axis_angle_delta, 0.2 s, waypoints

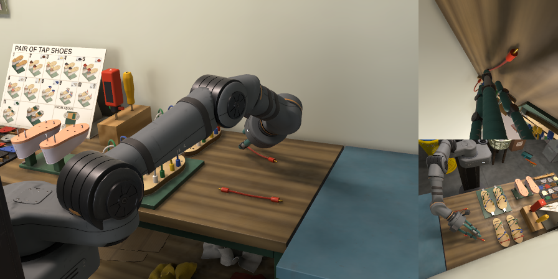R 754 -133 43, 63 56 -54, -37 -39 -84, 36. Base. Camera -460 -629 598, 82 42 -39, 43 -90 -6

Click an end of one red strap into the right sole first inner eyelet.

position: 0.6 -0.5 -0.2; rotation: 0.95 -0.21 -0.24 3.2
base: 0.0 0.0 0.0
